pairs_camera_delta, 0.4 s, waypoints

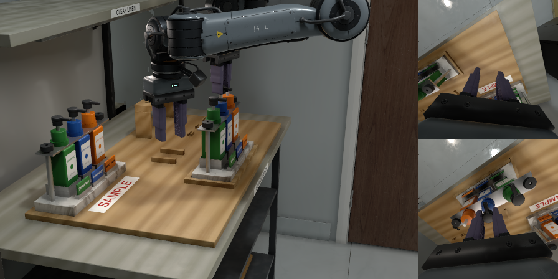R 30 -134 1407, 0 94 34, -59 27 -76, 22. L -82 -15 1154, 1 94 34, -82 20 -53, 37. Base. Camera 580, 0 -94 -34

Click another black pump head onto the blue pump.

R: position x=+1 y=+6 z=+3 rotation rx=-0.1 ry=-11.9 rz=-4.3 grip=-22 | L: position x=+0 y=+0 z=+0 | base forward=+0 left=+0 turn_left=+0.0
